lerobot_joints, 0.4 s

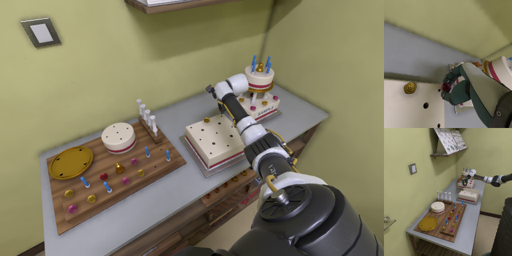R joints 31 44 60 26 -62 19, 505 -648 146, 0 0 -100, 79 -61 0, 20, tips 15 28 124, 24 63 126, 6 63 125, -10 43 56, -22 42 51. Torso joints 451. Base. Head -41 44. Camera 54 -60 717, 54 -47 -70, -66 -76 0
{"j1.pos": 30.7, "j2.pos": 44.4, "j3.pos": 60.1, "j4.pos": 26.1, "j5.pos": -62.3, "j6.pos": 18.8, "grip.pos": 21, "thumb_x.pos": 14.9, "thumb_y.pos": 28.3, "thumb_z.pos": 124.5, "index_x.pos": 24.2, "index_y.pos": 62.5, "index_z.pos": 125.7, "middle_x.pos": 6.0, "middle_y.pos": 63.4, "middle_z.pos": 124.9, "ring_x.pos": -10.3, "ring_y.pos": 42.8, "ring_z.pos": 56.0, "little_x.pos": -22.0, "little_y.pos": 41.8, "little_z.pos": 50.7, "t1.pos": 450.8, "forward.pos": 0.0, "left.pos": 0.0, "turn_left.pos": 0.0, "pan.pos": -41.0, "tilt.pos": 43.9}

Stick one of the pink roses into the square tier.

{"j1.pos": 29.7, "j2.pos": 44.5, "j3.pos": 60.8, "j4.pos": 26.1, "j5.pos": -61.7, "j6.pos": 19.5, "grip.pos": 5, "thumb_x.pos": 16.7, "thumb_y.pos": 38.6, "thumb_z.pos": 122.3, "index_x.pos": 22.8, "index_y.pos": 55.8, "index_z.pos": 123.6, "middle_x.pos": 6.0, "middle_y.pos": 60.3, "middle_z.pos": 123.9, "ring_x.pos": -10.6, "ring_y.pos": 42.2, "ring_z.pos": 55.8, "little_x.pos": -21.6, "little_y.pos": 41.8, "little_z.pos": 50.5, "t1.pos": 450.7, "forward.pos": 0.0, "left.pos": 0.0, "turn_left.pos": 0.0, "pan.pos": -40.9, "tilt.pos": 43.9}
